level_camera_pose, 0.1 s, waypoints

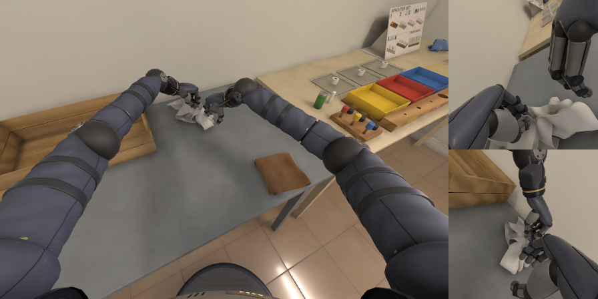R -43 459 554, -12 98 13, -67 -17 72, 40, tips 15 20 124, 21 74 125, 4 75 125, -13 73 122, -28 75 109. L -134 481 663, 11 98 14, -61 17 -77, 0, tips 15 -44 122, 22 -55 125, 4 -55 124, -13 -51 122, -28 -53 110. Base. Head 0 50. Camera 545, 0 77 64, 100 0 0
R489615389488598513433483572040t500500500i500500500m500500500r500500500l500500500 L467620416511598514439517423000t500500500i500500500m500500500r500500500l500500500 B500500500 E500500

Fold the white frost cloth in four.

R483623394489599512432483571030t500505500i500495500m500493500r500494500l500496500 L466620416512598515439519423001t502490496i499508497m501502500r500499500 B500500501 E500501
